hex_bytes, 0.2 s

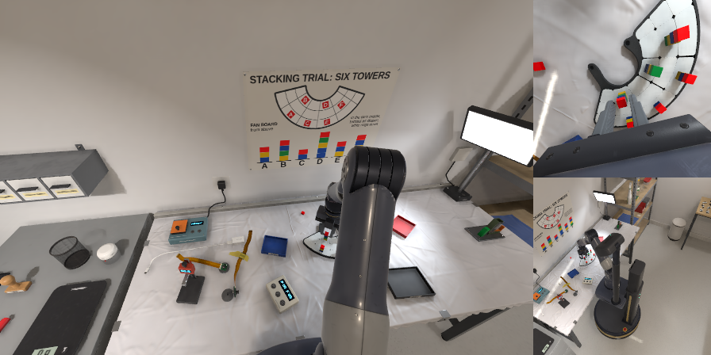R 251 708 533, 0 100 0, 89 0 -45, 28. Base. Head -8 38. Camera 758, 0 62 79, 100 0 0

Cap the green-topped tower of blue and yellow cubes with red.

800800800800800800BF8800800800800800
